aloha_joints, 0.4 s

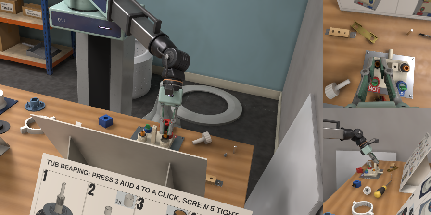R joints -51 81 111 125 -27 -57 -129, 615 552 77, 56 9 -82, 16 -99 0, 12. Torso joints 663. Base. Camera 1582 765 752, -83 -20 -51, -28 96 8
[-0.882, 1.414, 0.111, 0.125, -0.464, -0.988, -2.250, 0.13, 0.663, 0.000, 0.000, 0.000]

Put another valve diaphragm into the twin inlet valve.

[-0.884, 1.399, 0.111, 0.125, -0.480, -0.967, -2.234, 0.09, 0.663, 0.000, 0.000, 0.000]
